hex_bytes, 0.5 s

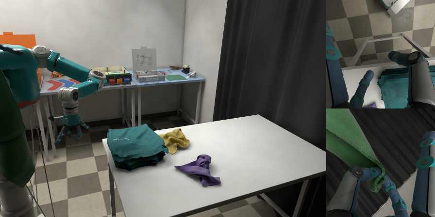R -485 146 689, 78 42 -47, 36 -91 -21, 2, tips 0 -9 120, 85 0 117, 0 7 119, -75 0 122. L -414 588 1017, -1 100 -1, -85 0 53, 40, tips 0 27 123, 95 0 110, 0 -26 123, -94 0 111. Base. Camera 1615, 1 39 92, 100 -3 0

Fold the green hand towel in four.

800800800800800800FFB800800800800800800800800800800800800800800800800800800AF98008008008008008008008008008008008006298D748D
